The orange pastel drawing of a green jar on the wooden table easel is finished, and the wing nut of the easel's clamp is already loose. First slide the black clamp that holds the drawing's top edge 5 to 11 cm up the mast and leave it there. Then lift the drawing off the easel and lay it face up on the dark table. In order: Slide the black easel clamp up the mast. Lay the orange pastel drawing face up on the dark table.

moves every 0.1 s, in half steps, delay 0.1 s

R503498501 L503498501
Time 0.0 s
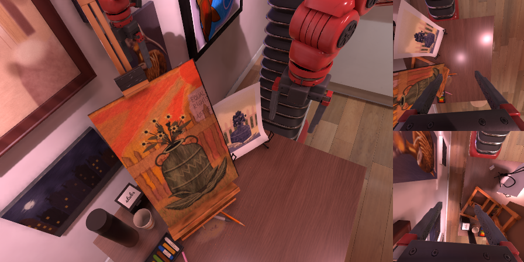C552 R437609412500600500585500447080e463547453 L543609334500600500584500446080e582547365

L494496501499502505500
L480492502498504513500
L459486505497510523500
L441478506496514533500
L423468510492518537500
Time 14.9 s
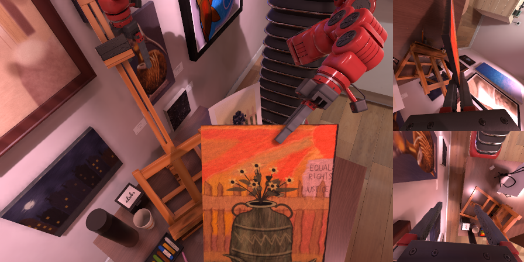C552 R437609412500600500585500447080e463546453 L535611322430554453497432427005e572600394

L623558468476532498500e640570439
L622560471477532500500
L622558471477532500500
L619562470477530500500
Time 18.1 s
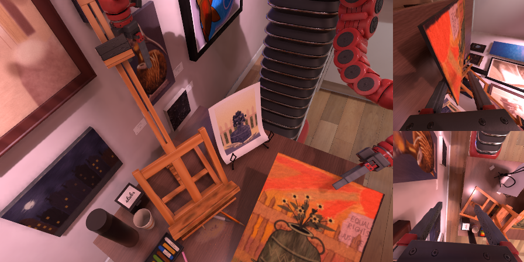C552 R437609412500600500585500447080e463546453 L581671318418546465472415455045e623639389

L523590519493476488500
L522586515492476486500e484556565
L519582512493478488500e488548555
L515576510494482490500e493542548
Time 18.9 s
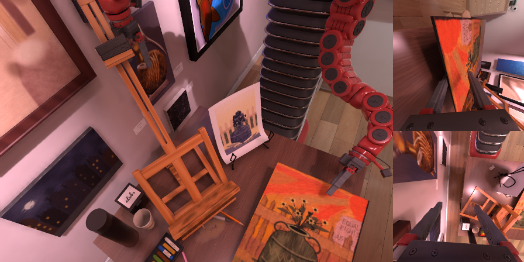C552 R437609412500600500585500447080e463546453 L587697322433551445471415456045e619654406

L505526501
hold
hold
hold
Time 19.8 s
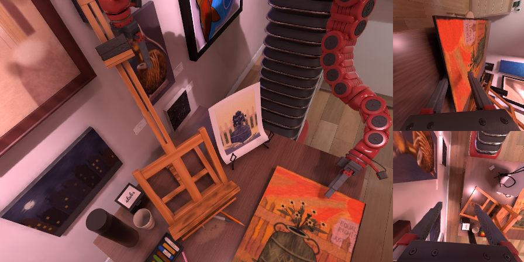C552 R437609412500600500584500447080e463546453 L588703322435554446470417453045e620655406

L516502519527500482500
L516504523528500481500
L520504530527500482500
L526498536526498485500
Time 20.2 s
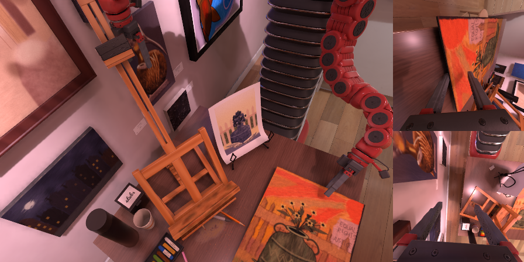C552 R437609412500600500585500447080e463546453 L590704325441567456462428442045e619653404

L535480556519500489500
L542454568510500494535
L542426568
L536406553e518482527
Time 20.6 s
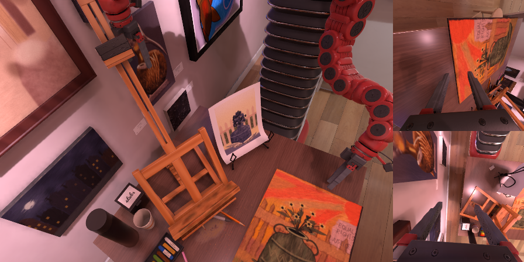C552 R437609412500600500584500447080e463546453 L595702333447576463458438434045e619651406

L524406537e530480512
L515412521e542480501
L506432515e544482495
L505446509e537486492
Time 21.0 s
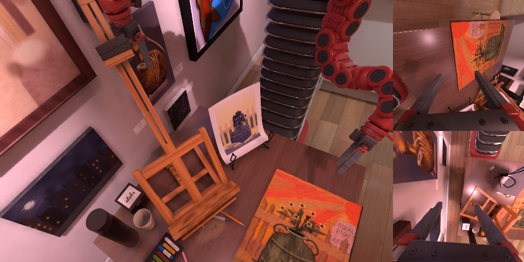C552 R437609412501600500584500446080e463546453 L600687341448577463458439433080e622648411

L501468506e525490492
hold
hold
hold
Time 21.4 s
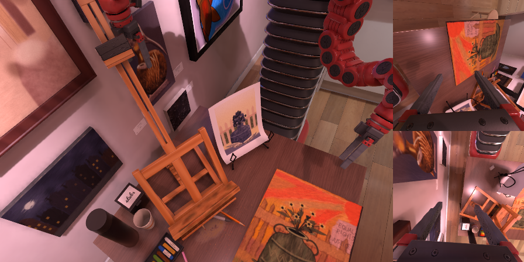C552 R437609412500600500585500447080e463546452 L600680341447577464457439433080e627646411

hold
hold
hold
hold
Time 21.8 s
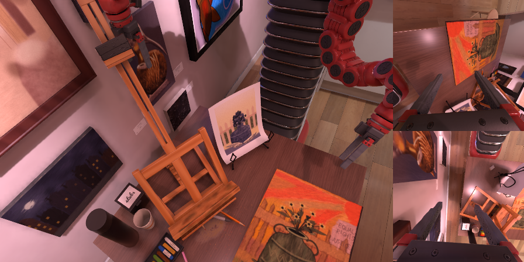C552 R437609412500600500585500447080e463546452 L600680341447576464457439433080e627646411

hold
hold
hold
hold
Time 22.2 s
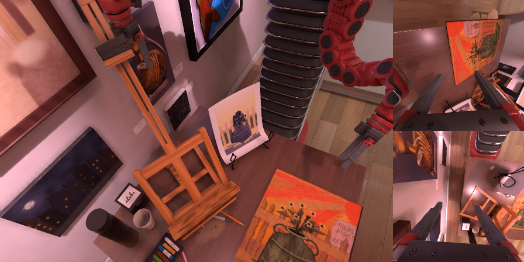C552 R437609412500600500584500447080e463546452 L600680341447576464457439433080e627646411

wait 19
L501498502
done
